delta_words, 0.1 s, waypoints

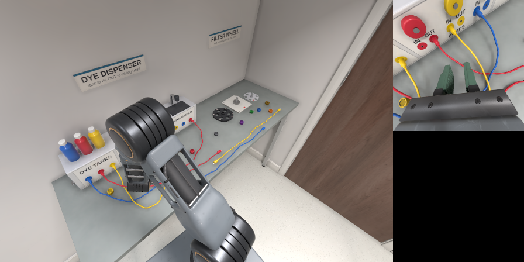R -226 664 464, -16 60 78, 97 -5 24, 24. Base. Camera 747, 0 70 72, 100 0 0

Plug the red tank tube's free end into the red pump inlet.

R right 114 away 37 tipaway 1 cw 23 B500500500
